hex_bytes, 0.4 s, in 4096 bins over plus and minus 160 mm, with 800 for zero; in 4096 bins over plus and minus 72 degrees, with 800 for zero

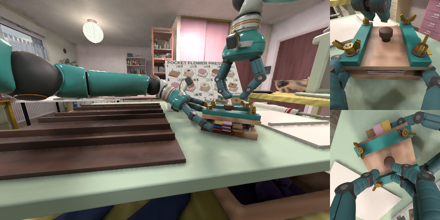R 197 26 310, 0 100 0, -69 0 72, 20, tips 0 -19 145, 12 19 146, -12 18 147. L 145 102 332, 82 42 -39, -46 7 -88, 118, tips 0 69 145, 12 -67 145, -12 -65 148. Base. Camera 925, 0 23 97, 100 0 0

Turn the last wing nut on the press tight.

9018977EF7FB7FD2DDD5F8008008008008008008008008008008008008008008002DB800800800800800800800800800800800800
